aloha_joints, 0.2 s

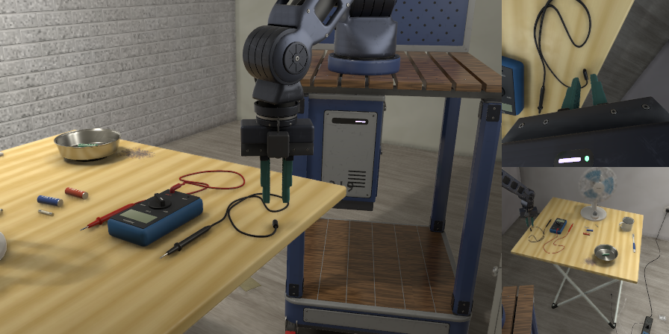R joints -15 57 -36 95 45 44 124, 894 -215 57, 0 0 -100, -22 98 0, 20. Camera 1673 -101 387, -92 -18 -34, -19 98 -1
[-0.256, 0.990, -0.632, 1.655, 0.789, 0.772, 2.170, 0.18]

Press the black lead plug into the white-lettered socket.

[-0.253, 0.993, -0.628, 1.654, 0.792, 0.770, 2.166, 0.18]
